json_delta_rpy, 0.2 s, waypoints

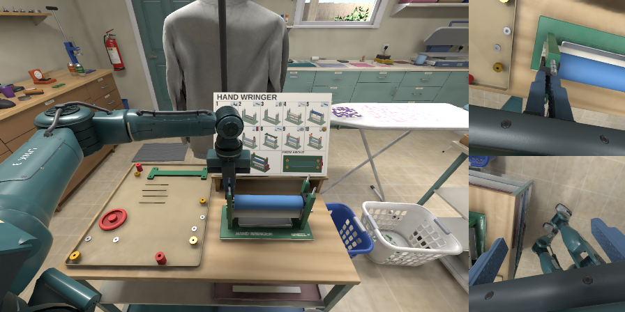R 337 -300 355, 0 0 -100, -69 -72 0, 110. L 465 186 179, 0 0 -100, 35 -94 0, 7. Base. Head 21 36. Camera 111 32 578, 75 29 -59, 36 -93 0

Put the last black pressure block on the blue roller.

{"right": {"position": {"x": -0.3, "y": -0.5, "z": -0.3}, "rotation": {"roll": 0.0, "pitch": -0.2, "yaw": 0.0}}, "left": {"position": {"x": 0.0, "y": 0.0, "z": -22.5}, "grip": 0.00}, "base": {"forward": 0.8, "left": -0.4, "turn_left": 0.0}}
